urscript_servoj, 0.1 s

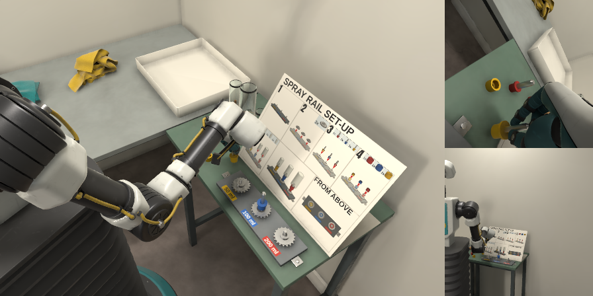R joints 20 4 87 36 -80 -81, 535 -174 848, 33 -8 -94, 23 97 0, 0, tips 15 37 124, 19 55 126, 6 44 68, -10 40 60, -21 39 54. Torso joints 420. Base. Camera -84 -578 1631, 56 40 -72, 59 -81 0
servoj([0.3484, 0.0756, 1.5171, 0.6345, -1.3984, -1.4207])
rq_move(255)
set_thumb([0.015, 0.037, 0.124])
set_index([0.019, 0.055, 0.126])
set_middle([0.006, 0.044, 0.068])
set_ring([-0.010, 0.040, 0.060])
set_little([-0.021, 0.039, 0.054])
set_torso([0.420])
set_base([0.000, 0.000, 0.0000])

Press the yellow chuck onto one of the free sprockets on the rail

servoj([0.2663, 0.1625, 1.6966, 0.6833, -1.4383, -1.2983])
set_thumb([0.017, 0.053, 0.119])
set_index([0.019, 0.039, 0.119])
set_middle([0.006, 0.044, 0.065])
set_ring([-0.010, 0.040, 0.058])
set_little([-0.021, 0.040, 0.052])
set_base([0.000, 0.000, -0.0004])
